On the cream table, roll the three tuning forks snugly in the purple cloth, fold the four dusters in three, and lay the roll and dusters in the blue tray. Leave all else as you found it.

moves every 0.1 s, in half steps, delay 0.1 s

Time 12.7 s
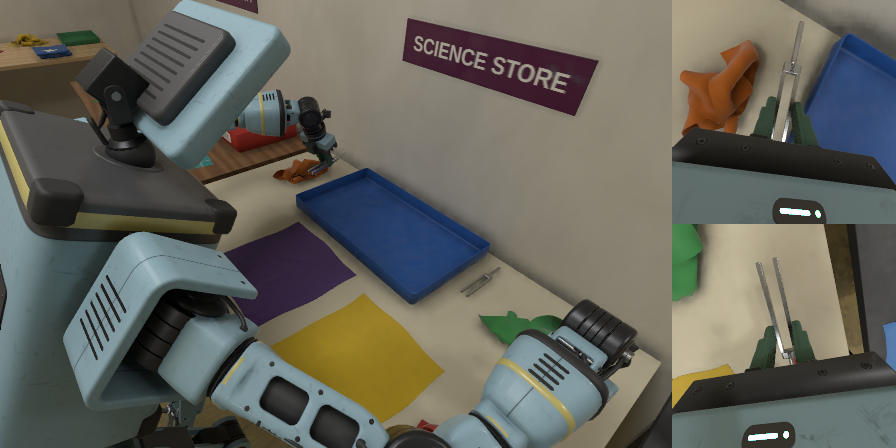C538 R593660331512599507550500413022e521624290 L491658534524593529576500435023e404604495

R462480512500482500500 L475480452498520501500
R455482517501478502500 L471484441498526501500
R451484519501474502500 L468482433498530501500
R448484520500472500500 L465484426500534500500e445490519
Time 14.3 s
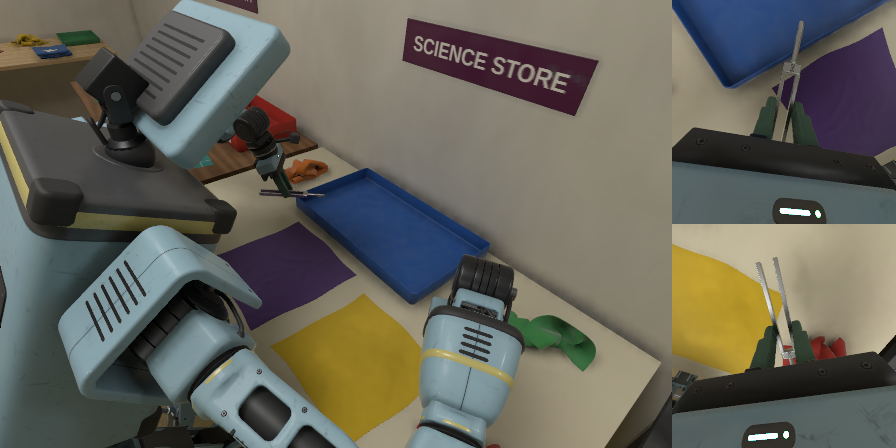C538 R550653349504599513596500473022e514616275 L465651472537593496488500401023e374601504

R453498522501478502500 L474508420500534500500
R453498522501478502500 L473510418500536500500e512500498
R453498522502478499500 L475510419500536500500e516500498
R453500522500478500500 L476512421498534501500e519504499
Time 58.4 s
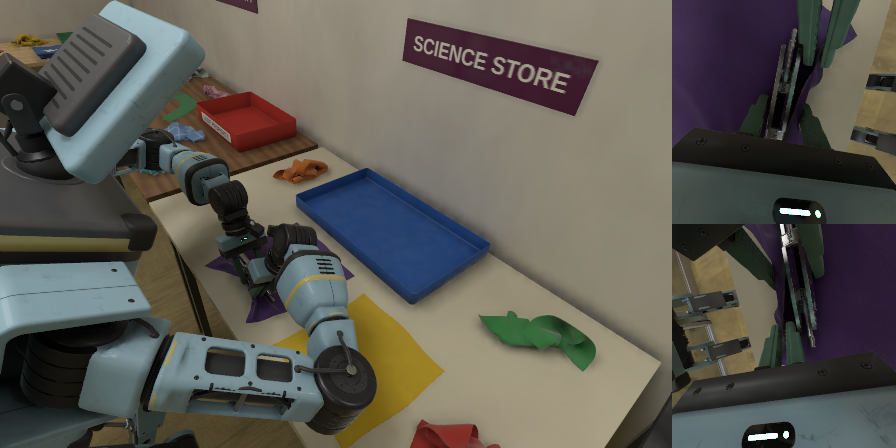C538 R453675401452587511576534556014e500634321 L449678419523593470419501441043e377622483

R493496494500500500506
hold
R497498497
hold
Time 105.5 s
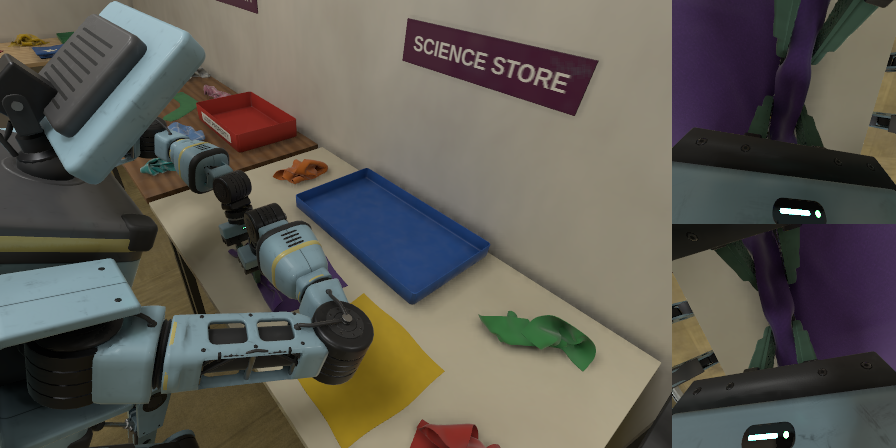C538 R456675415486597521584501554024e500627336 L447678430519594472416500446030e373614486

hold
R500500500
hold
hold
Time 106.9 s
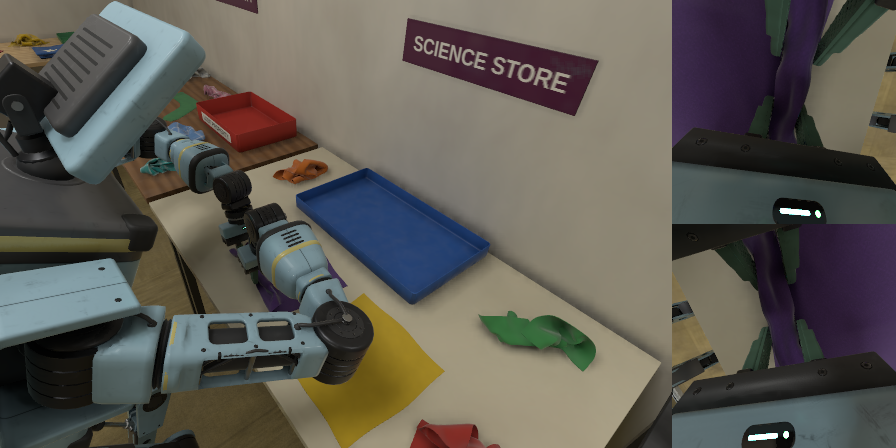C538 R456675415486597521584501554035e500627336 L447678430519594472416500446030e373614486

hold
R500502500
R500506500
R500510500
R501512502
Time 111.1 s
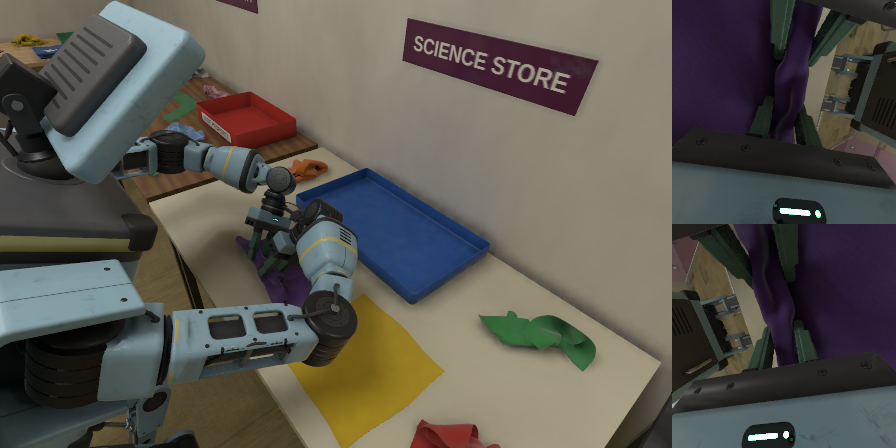C538 R458674416433573485562566543027e493633348 L448674431469572438437435457028e391621474

R503494501492500514500 L503496503492498514500
R501496502493500509500 L503496503495498508500
R500496500 L501498502498498505500
hold
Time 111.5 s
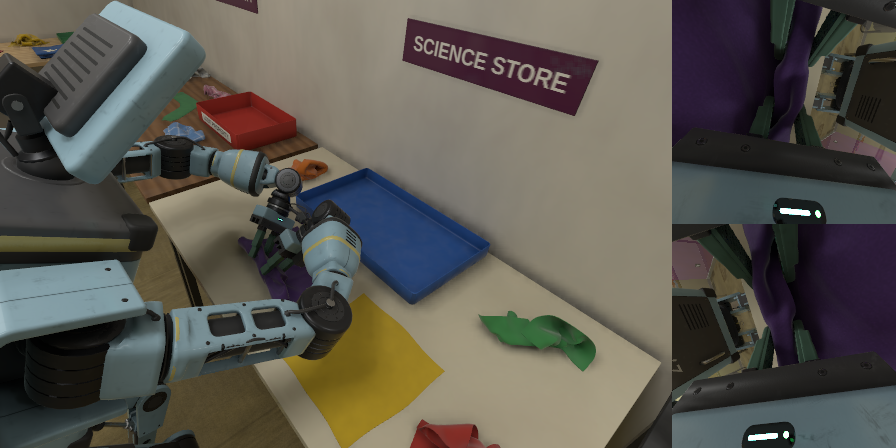C538 R458673417428567482556572540027e492633351 L449673431464566434442429460028e393622472

hold
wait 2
R500500500500500500510
hold
hold
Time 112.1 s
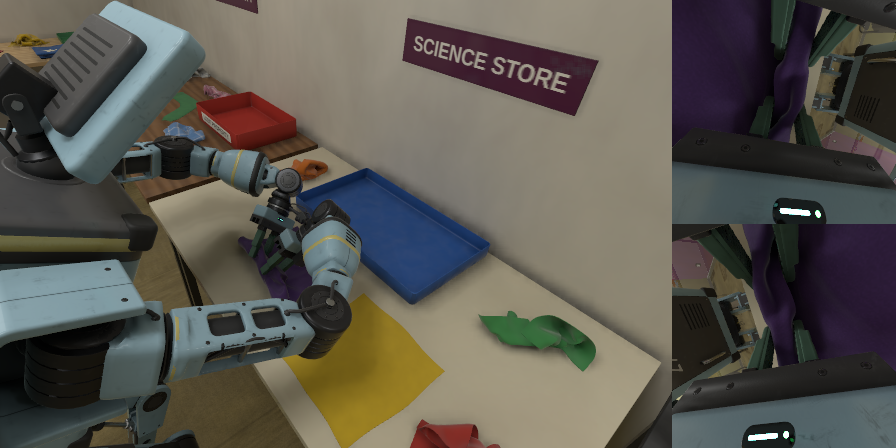C538 R458673417428567482557572540036e492633351 L449673431464566434443429460028e393622472

L502498499498500501500
hold
hold
hold
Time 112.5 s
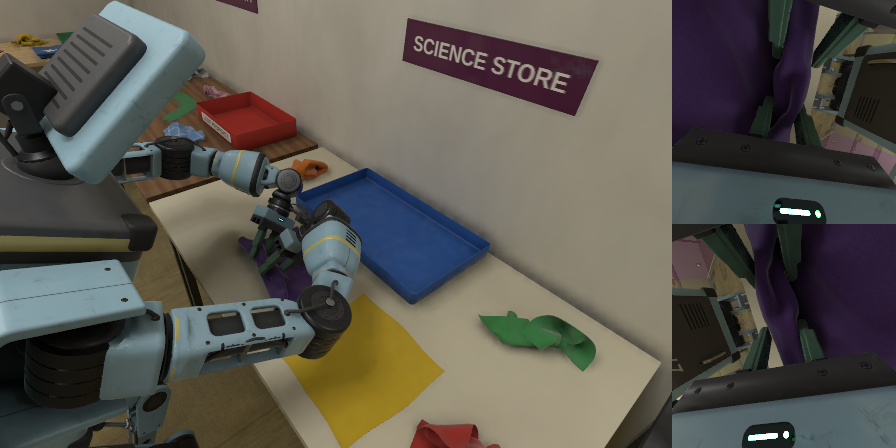C538 R459673417428567482557572540037e492633350 L449673431464566434443428460028e394622471

hold
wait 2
R507490508501502502500
R517478515e502482512
R522472519503504501500e503478514
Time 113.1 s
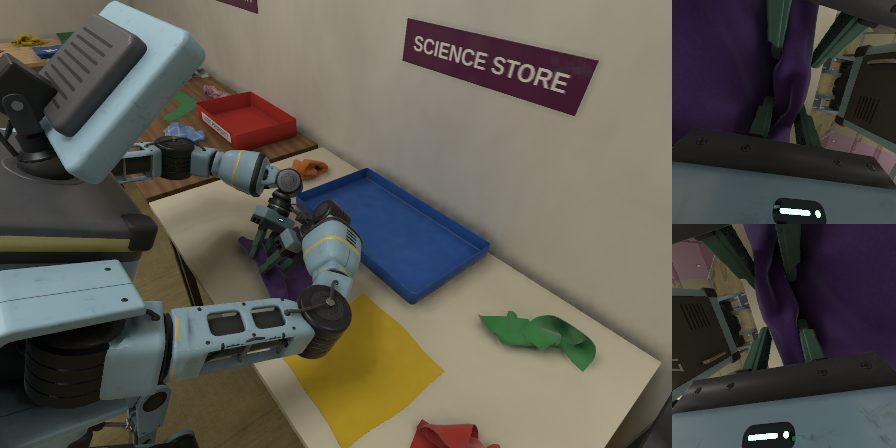C538 R460671418427566482556572540037e492632352 L449673431464566434443428460028e394622471

R522474517503506501500e503482507
R513478512504506500500
R504484505507504495500
R500486500509502490500
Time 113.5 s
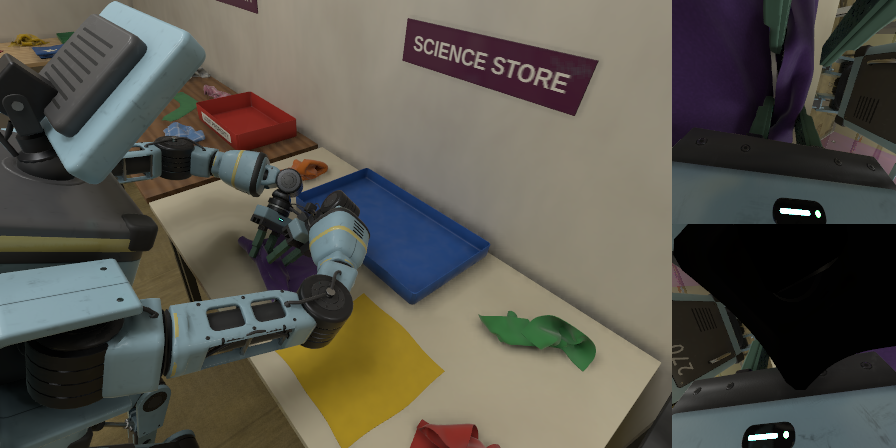C538 R463667421427567487558571540037e493629352 L449673431464566434443428460028e394622471

R499488498511502485500
R497490497514500480500
R495490498517500476500
R494490496518500474500
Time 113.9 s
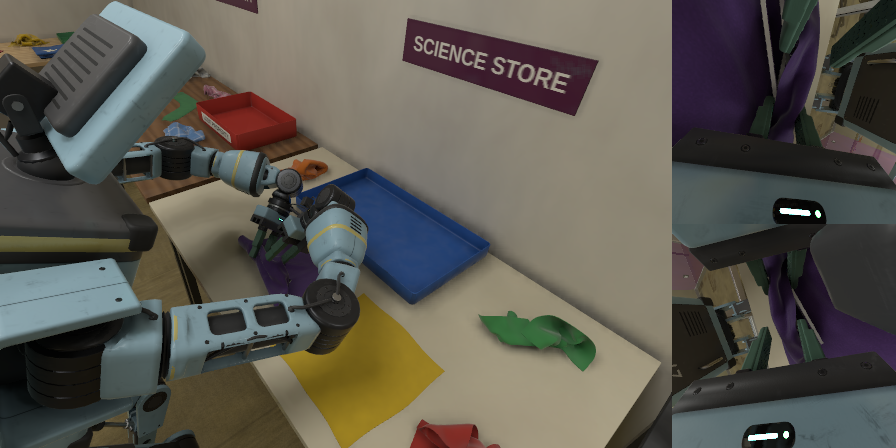C538 R463664421438578495568557546037e496626347 L449673431464566434443428460028e394622471

R494490496520500473500
R493492494521500471500
R492494495521500471500
R492494495521500471500e514480475
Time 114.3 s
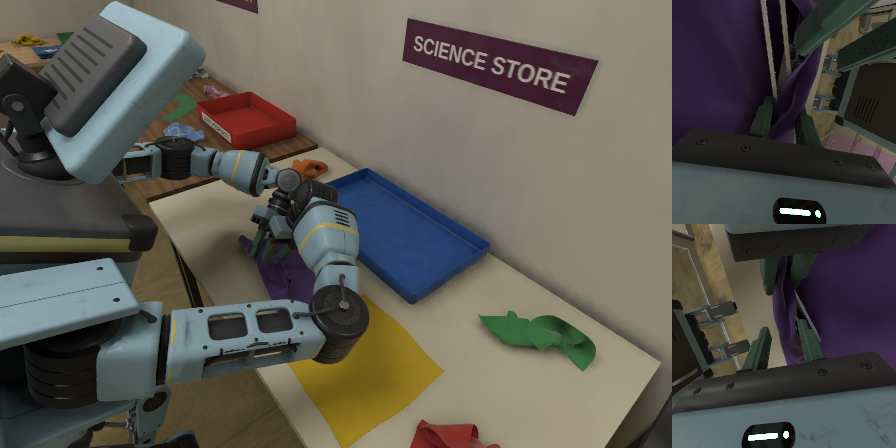C538 R461663420454588506577537552037e499624341 L449673431464566434443428460028e394622471

R493496494521500471500
R493496494521500471500
R492498497519500471500
R492498497518500474500
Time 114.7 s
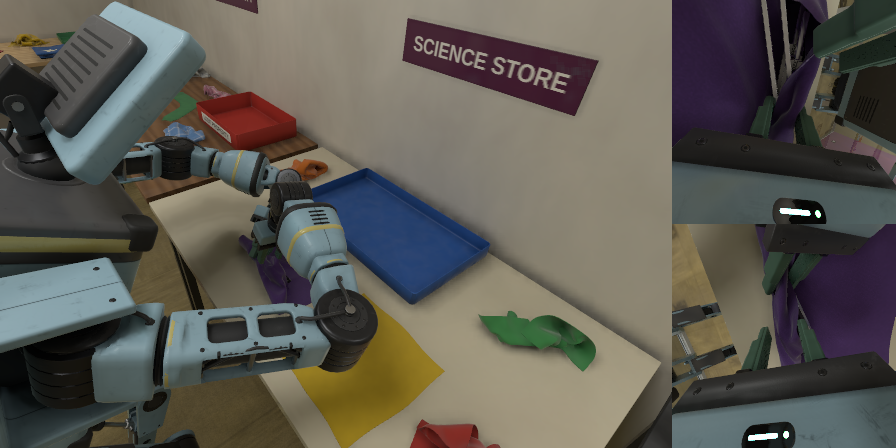C538 R460662418477595522583507556037e502620336 L449673431464566434443428460028e394622472

R494498496519500476500
R496502495516500475500 L500498500
R494504496518500474500
R492506497518500474500
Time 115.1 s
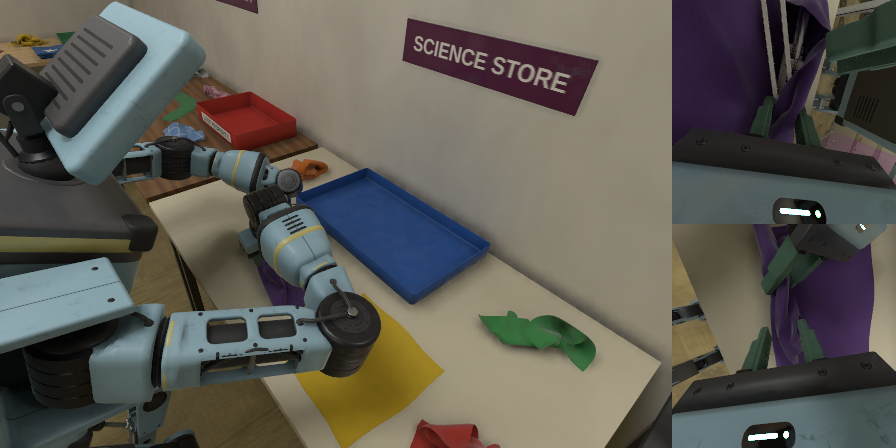C538 R458662418495594534582484555037e502620335 L449673431464566434443428460028e394622472

R493506494518500474500
R493506494517500472500
R494508496519500471500
R494508496518500474500e498506505
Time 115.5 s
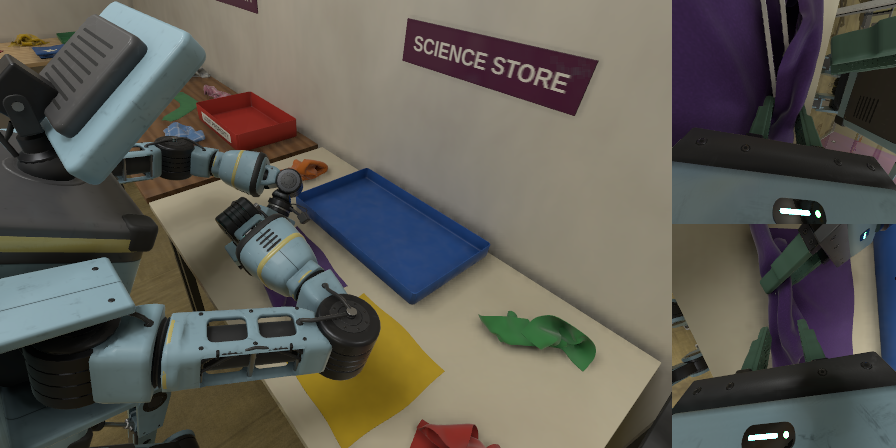C538 R457663417512588545577463552037e502622335 L449673431464566434443428460028e394622472

R494508496517500476500
R494508496517500476500
R492510497515500477500
R495508498514500480500
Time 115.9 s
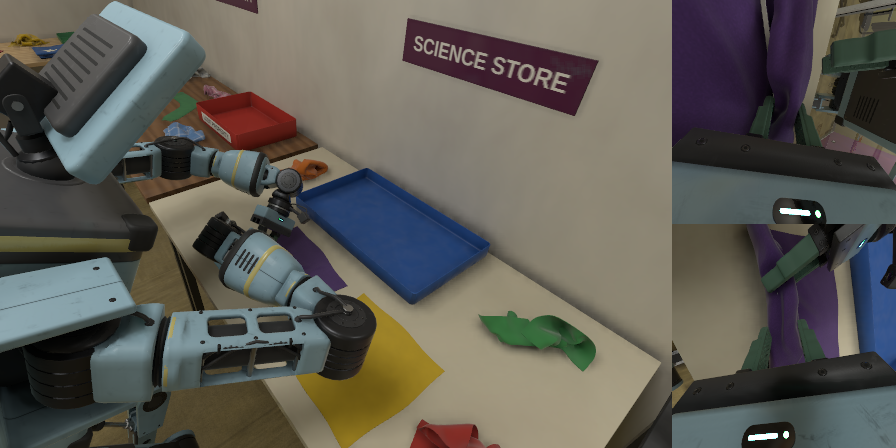C538 R456665416527578556568443546037e500624337 L449673431464566434443428460028e394622471

R497506497511500483500
R497506497510500488500
R497504499507500491500
R497504499504500494500
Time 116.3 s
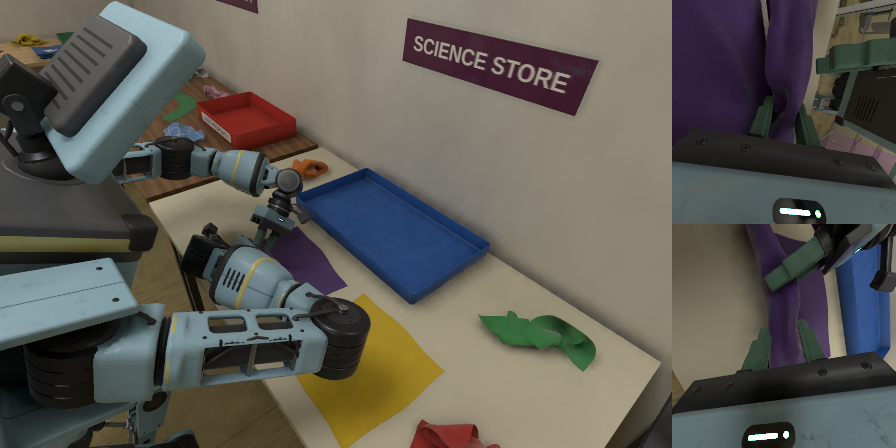C538 R455667415536570562561432541037e499627338 L449673431464566434443428460028e394622471

hold
hold
hold
R501494497495498504503 L500500500504500494500
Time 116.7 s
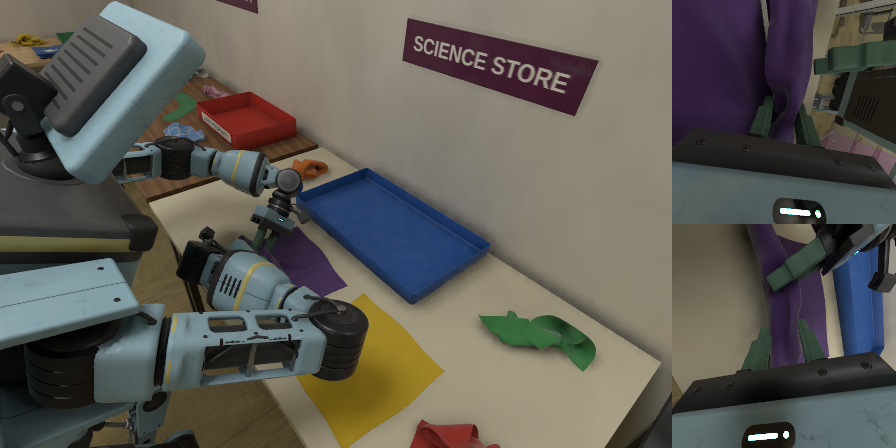C538 R455667415537568563560431540037e499628339 L449673431464566434443428460028e394622471

R502488493493498509500 L497500499508500486500
R503484490491498514500 L497500499510502481500
R501484491487498518500 L497502499511502479500e475482525
R503486492486498518500 L497502499513502478500
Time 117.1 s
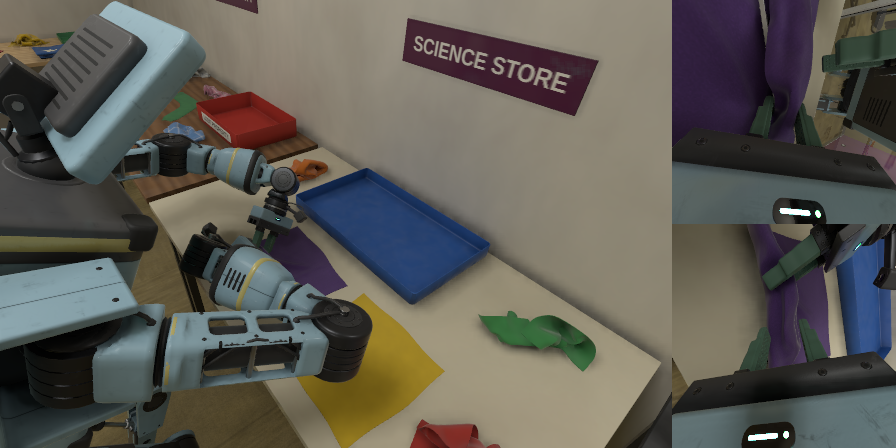C538 R455664414530575559565438545040e501624336 L449674431470573439436437456028e389620476

R506490493484496519500 L497502499513502478500
R508494493482496520500 L497500499513500478500
R510498494480498521500e511476483 L498500501513500478500
R516500498480498521500e508476486 L497502499514502475500
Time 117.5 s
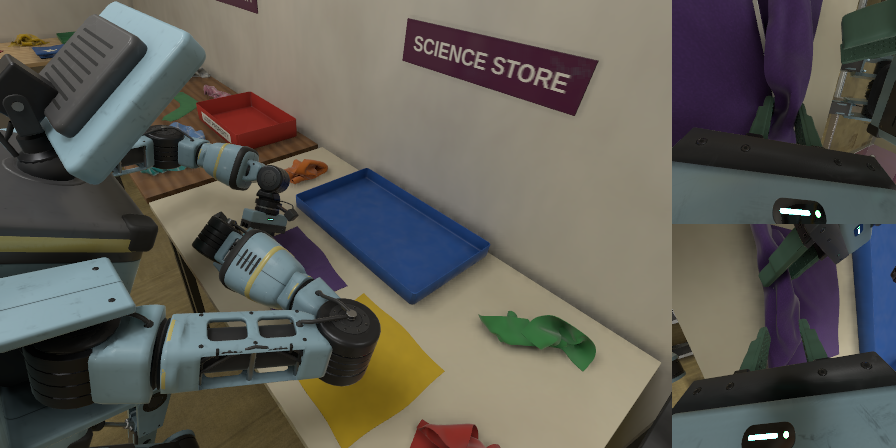C538 R457663412516586548572457554040e503620332 L448675431485585449425456450028e384617480

R520500501478498521500 L497504499514502475500
R520500501476498522500 L497506499513500478500
R519498504478496521500 L498506501513500478500
R519502504481496518500 L500504500511502479500
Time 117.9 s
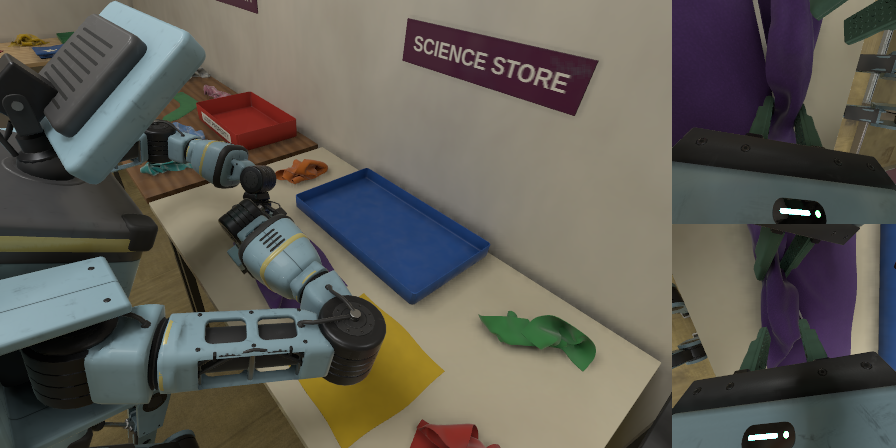C538 R461662412502594535576476560040e504616331 L448676431498590458420473447028e378615484

R516504502482496515500 L500502500511502479500
R514510503482498513500 L497502499512500480500
R514514503483498511500 L497504499512500480500
R511514502486498508500 L497504499511502483500e488492507
